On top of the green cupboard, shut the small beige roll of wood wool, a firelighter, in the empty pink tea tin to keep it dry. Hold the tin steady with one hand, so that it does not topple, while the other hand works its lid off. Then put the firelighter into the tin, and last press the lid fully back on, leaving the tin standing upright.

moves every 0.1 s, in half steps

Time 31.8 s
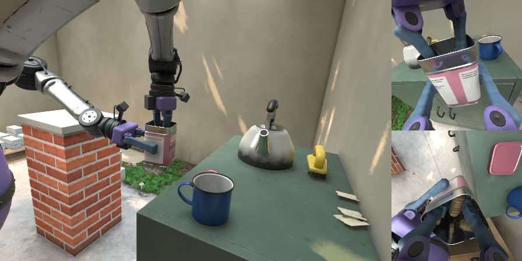C515 R479550398500600500552500414027e481462324 L481551398596516477476500403075e361511443

hold
hold
R500496500
R500476500
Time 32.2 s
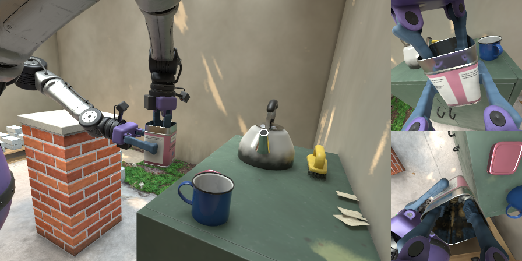C515 R479550398500600500552500414030e481462324 L481551398596516477476500403075e361511443

R500452500
R498430500
R502420500500498500500
R521436496498496502500
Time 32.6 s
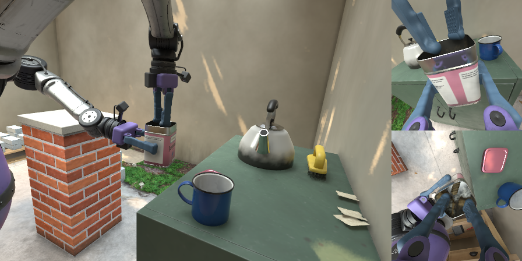C515 R480534398500600501553500415031e478459320 L481551398596516477476500403075e361511443

R543460491498494502500
R572484486500490500500
R592504482500486500500
R594526482500484500500
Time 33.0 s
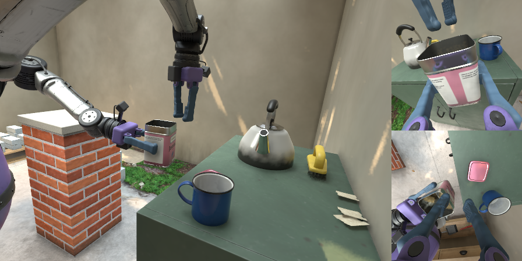C515 R497532395499600500560501420031e480464317 L481551398596516477476500403075e361511443

R586546483500484498523
R578564482498486498500
R570576481498486498540
R552586485500484498527
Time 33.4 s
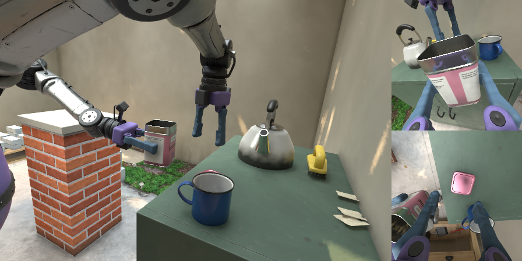C515 R513546391499600500569500427076e485472318 L481551398596516477476500403075e361511443

R533586489500486498529
R517568494500492498500
R504542498e505508509
R500520500
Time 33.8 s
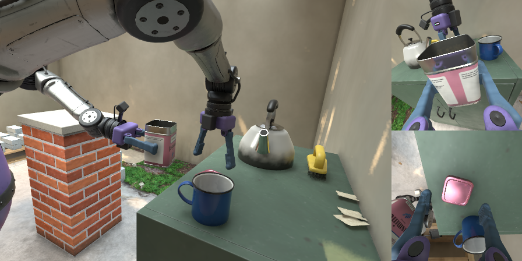C515 R516559390499600500572500431100e487477320 L481551398596516477476500403075e362511443

hold
hold
hold
R500518500
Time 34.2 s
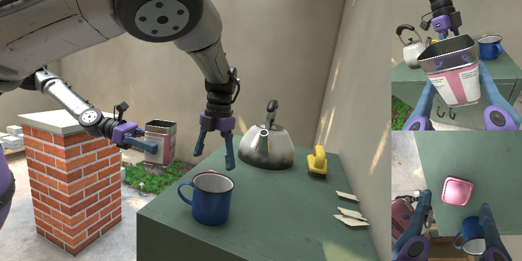C515 R516559390500600500572500431100e487477320 L481551398596516477476500403075e361511443

R502536502
R502548502
R500550500
R500540498
